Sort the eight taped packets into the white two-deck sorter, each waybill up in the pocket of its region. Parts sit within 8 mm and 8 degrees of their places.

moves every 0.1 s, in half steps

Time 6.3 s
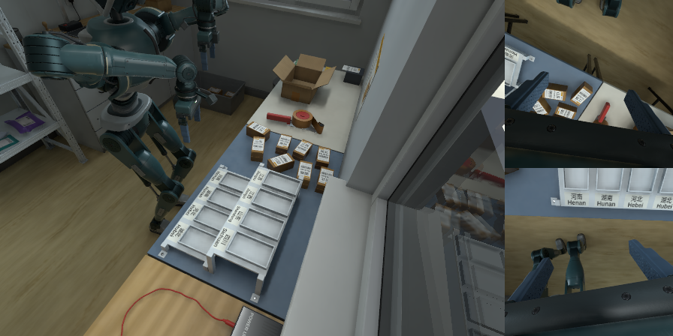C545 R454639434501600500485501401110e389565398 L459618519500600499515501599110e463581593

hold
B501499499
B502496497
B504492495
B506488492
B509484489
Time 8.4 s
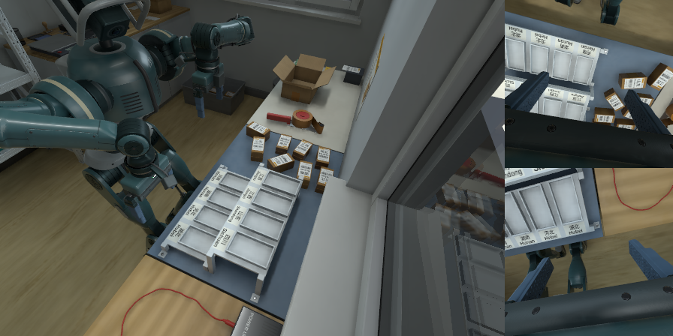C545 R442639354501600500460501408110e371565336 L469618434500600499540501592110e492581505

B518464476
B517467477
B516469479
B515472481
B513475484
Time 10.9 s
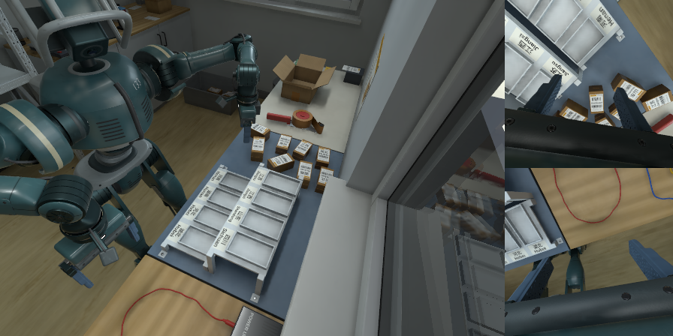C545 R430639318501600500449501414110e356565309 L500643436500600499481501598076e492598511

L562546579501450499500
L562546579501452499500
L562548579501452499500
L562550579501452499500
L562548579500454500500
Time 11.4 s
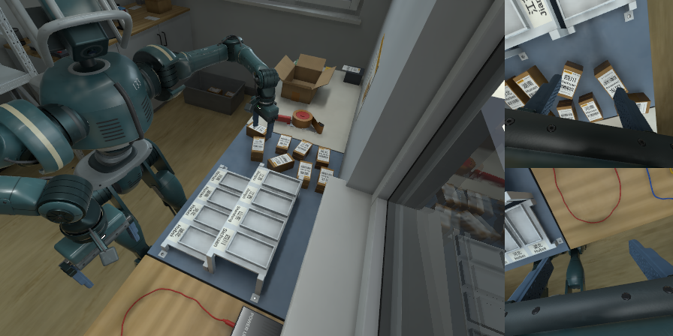C545 R430639318501600500449501414110e356565309 L517655457500600499440501580076e483604525

L564548578500456500500
L564552578501456499500
L562554576501458499500
L561554578500462497500
L559556576500466497500
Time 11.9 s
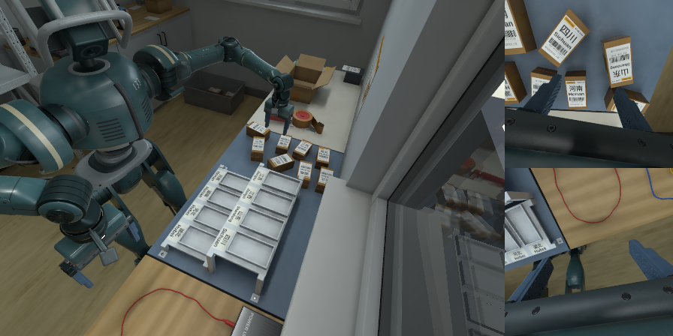C545 R430639318501600500449501414110e356565309 L534669477500600499414501552076e478607529

L558558572500468500500
L551558562500474500500
L541554549501482499500
L525542531501490499500
L513530516
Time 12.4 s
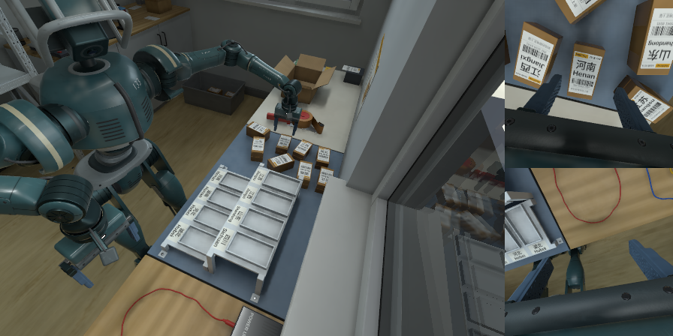C545 R430638318501600500449501414110e356565309 L546683492500600500405500533076e481610527

L504514504500498500500
L501506501
hold
hold
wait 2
L500498497
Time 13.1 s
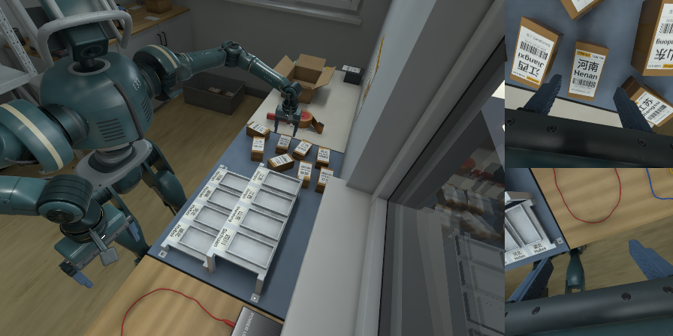C545 R430639318501600500449501414110e356565309 L546685493500600500405500532076e481610526

hold
hold
hold
L506518503e506498494
L511538506e510502487
L507556504e513510484
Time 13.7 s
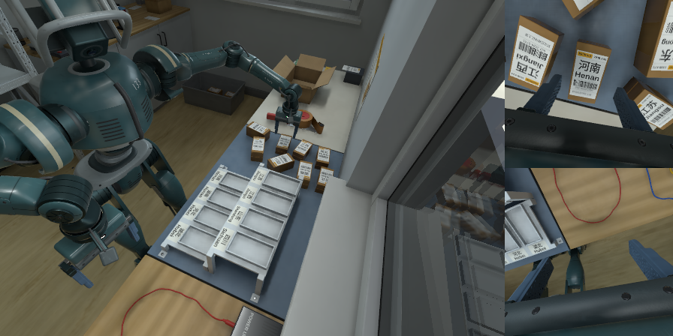C545 R430638318501600500449501414110e356565309 L548688493501600500405501532076e483610525

L503564503
L500554500
L499536501500500500476
L499520501
L500512500
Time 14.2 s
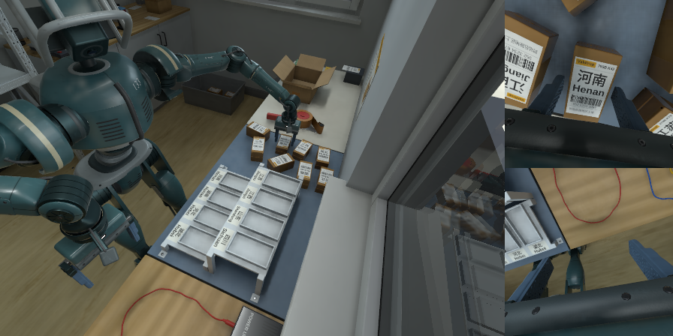C545 R430639318501600500449501414110e356565309 L548700493500600500405500532065e485614522

hold
L500502500
hold
L500502500500500500496
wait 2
L499488499
L496472496
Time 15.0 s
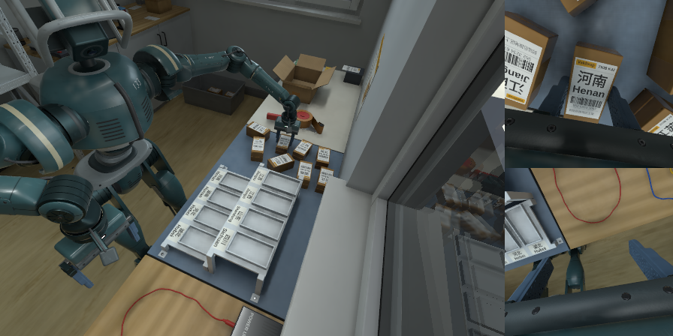C545 R430639318501600500449500414110e356565309 L548699493500600500405500532055e485614522

L487446484
L475426469499496499500
L462422453499494499500
L450428442500490500500
L445436434501486501500
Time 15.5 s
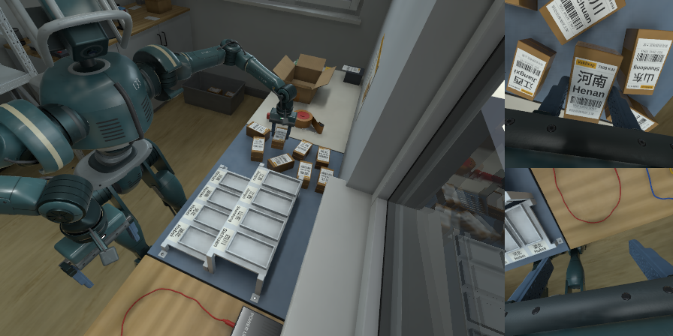C545 R430638318501600500449500414110e356565309 L540683484501600499404501528055e480609528

L442442431501480501500
L439448428500472500500
L436452425500466500500
L436456425500458500500
Re500502500 L435458424500450500500e518488482
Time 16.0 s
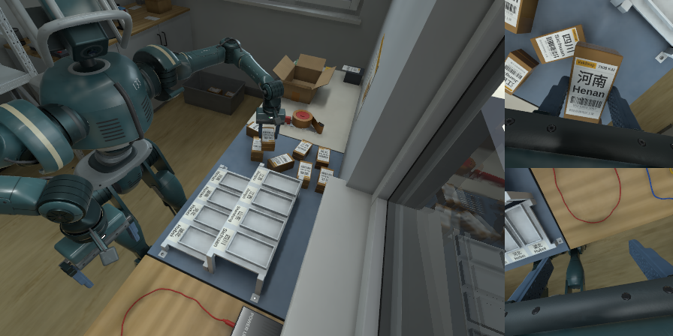C545 R430639318501600500449500414110e356565309 L522669464501600500400501497055e480607528

L433460422500442500500e524486476
L433464422500436500500e528488469
L432472421500430500500e532488462
L433478419499426499500
L432490418500422500500
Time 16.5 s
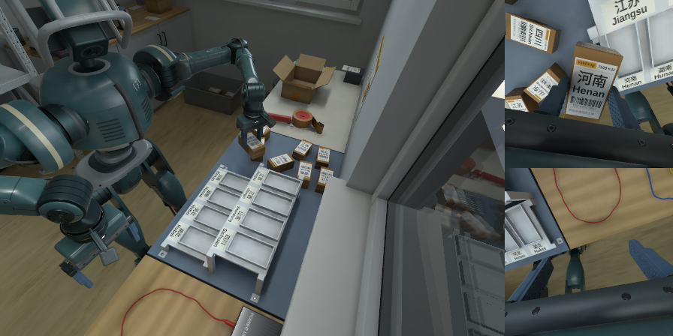C545 R430639318501600500449500414110e356565309 L504661443501600501420502440055e488604518

L432504418500422500500
L438530427500432500500
L445552436499444499500
L460566458499462499500
L479568476499480501500
